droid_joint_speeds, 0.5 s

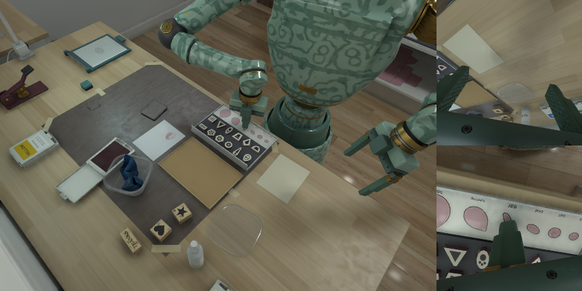R joints 66 42 -89 130 90 -108 112, 327 -143 22, 1 0 -100, -19 98 0, 0. L joints 81 61 -71 122 108 -85 24, 467 196 177, 21 -36 -91, 86 50 0, 100. Torso joints 272. Base. Camera 951 60 753, -54 -26 -80, -46 89 2

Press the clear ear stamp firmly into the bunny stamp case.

[-0.04, -0.01, -0.01, -0.04, -0.06, 0.04, -0.04, 1.00, 0.00, 0.00, 0.00, -0.01, 0.00, 0.00, 0.00, 0.09, -0.001, 0.000, 0.000, 0.000]
